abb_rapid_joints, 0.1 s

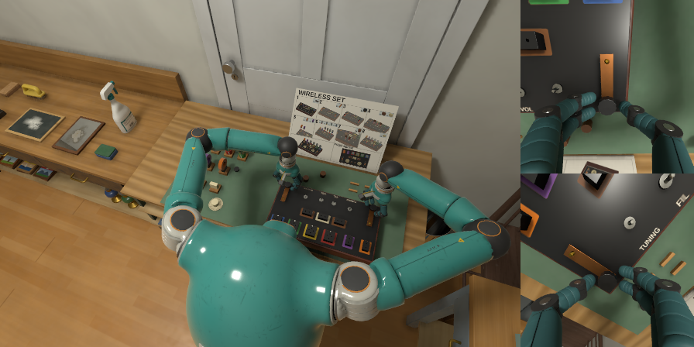R joints 89 76 -86 111 -87 73 -165, 437 -273 100, 0 0 -100, 78 62 0, 32, tips 0 -25 145, 12 24 146, -12 24 146. L joints 91 44 -77 103 -93 84 165, 435 63 104, 0 0 -100, 5 100 0, 31, tips 0 25 145, 12 -23 147, -12 -24 147. Torso joints 471. Base. Camera -171 -143 1118, 50 27 -82, 36 -93 -8
T_ROB_R: MoveAbsJ [89.4,75.8,-86.0,110.6,-87.4,72.9,-165.0], vmax, fine, tool0;
T_ROB_R: g_MoveTo 31.7;
T_ROB_R: Set_thumb [0.0,-25.1,145.2];
T_ROB_R: Set_index [11.5,23.8,146.4];
T_ROB_R: Set_middle [-11.5,23.7,146.5];
T_ROB_L: MoveAbsJ [91.4,43.8,-77.0,102.9,-93.1,83.8,165.2], vmax, fine, tool0;
T_ROB_L: g_MoveTo 31.2;
T_ROB_L: Set_thumb [0.0,24.6,145.4];
T_ROB_L: Set_index [11.5,-23.4,146.7];
T_ROB_L: Set_middle [-11.5,-24.1,146.7];
Set_torso [471.2];
Set_base [0.0,0.0,0.0];

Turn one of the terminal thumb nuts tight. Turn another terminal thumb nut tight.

T_ROB_R: MoveAbsJ [89.4,75.9,-86.0,110.6,-87.4,72.9,-165.0], vmax, fine, tool0;
T_ROB_R: g_MoveTo 23.7;
T_ROB_R: Set_thumb [0.0,-21.1,145.2];
T_ROB_R: Set_index [11.5,18.8,146.4];
T_ROB_R: Set_middle [-11.5,18.7,146.5];
T_ROB_L: MoveAbsJ [91.4,43.8,-77.0,102.9,-93.1,83.8,165.1], vmax, fine, tool0;
T_ROB_L: g_MoveTo 22.0;
T_ROB_L: Set_thumb [0.0,19.6,145.4];
T_ROB_L: Set_index [11.5,-18.4,146.7];
T_ROB_L: Set_middle [-11.5,-19.1,146.7];
Set_base [-0.1,-0.1,0.0];
